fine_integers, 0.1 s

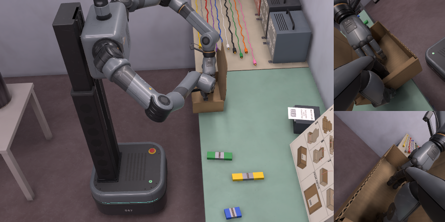R 487 -20 819, 11 2 -99, 0 100 2, 74, tips 16 0 123, 27 90 125, 6 92 124, -17 92 121. L 494 120 826, -1 21 -98, -3 98 21, 4, tips 16 -34 121, 24 -54 121, 6 -55 121, -13 -56 120. Base. Camera 411 -1507 2181, -6 72 -69, 100 2 -7
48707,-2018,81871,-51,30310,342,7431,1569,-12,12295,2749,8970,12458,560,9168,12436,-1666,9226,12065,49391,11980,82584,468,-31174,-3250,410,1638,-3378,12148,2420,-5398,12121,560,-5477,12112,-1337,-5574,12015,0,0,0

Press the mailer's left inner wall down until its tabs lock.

48704,-2394,80259,-25,30360,-62,7267,1682,326,12410,2750,9191,12486,560,9130,12438,-1713,9240,12066,49679,11601,82312,505,-31419,-2922,0,2038,-5978,11048,2370,-4642,11819,560,-5227,12062,-1331,-5693,12065,0,0,1
